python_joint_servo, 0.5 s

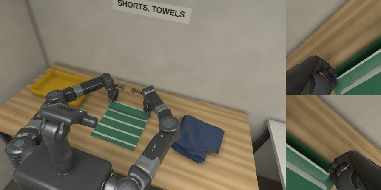R joints 100 17 -104 57 87 -66 43, 645 -107 70, -30 0 -95, 95 1 -30, 0, tips 15 49 121, 26 57 125, 4 59 126, -13 52 122, -27 53 109. L joints 87 20 -78 59 66 -79 39, 644 133 71, -30 0 -95, -95 0 30, 0, tips 14 -47 121, 20 -60 126, 4 -57 125, -12 -51 122, -28 -54 109. Torso joints 235. Base. Camera -166 -300 1010, 70 19 -69, 33 -94 8
right.servo_j([1.745, 0.289, -1.823, 1.001, 1.526, -1.155, 0.746])
right.gripper.move(0.000)
right.move_thumb(0.015, 0.049, 0.121)
right.move_index(0.026, 0.057, 0.125)
right.move_middle(0.004, 0.059, 0.126)
right.move_ring(-0.013, 0.052, 0.122)
right.move_little(-0.027, 0.053, 0.109)
left.servo_j([1.527, 0.351, -1.357, 1.032, 1.161, -1.373, 0.673])
left.gripper.move(0.000)
left.move_thumb(0.014, -0.047, 0.121)
left.move_index(0.020, -0.060, 0.126)
left.move_middle(0.004, -0.057, 0.125)
left.move_ring(-0.012, -0.051, 0.122)
left.move_little(-0.028, -0.054, 0.109)
torso.move(0.235)
base.move(0.000, 0.000, 0.000)

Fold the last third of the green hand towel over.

right.servo_j([1.798, 0.298, -1.817, 1.018, 1.428, -1.081, 0.795])
right.move_thumb(0.021, 0.076, 0.104)
right.move_index(0.020, 0.037, 0.116)
right.move_middle(0.004, 0.047, 0.120)
left.servo_j([1.587, 0.364, -1.378, 1.055, 1.099, -1.283, 0.710])
left.move_thumb(0.020, -0.077, 0.103)
left.move_index(0.020, -0.037, 0.116)
left.move_middle(0.005, -0.045, 0.120)
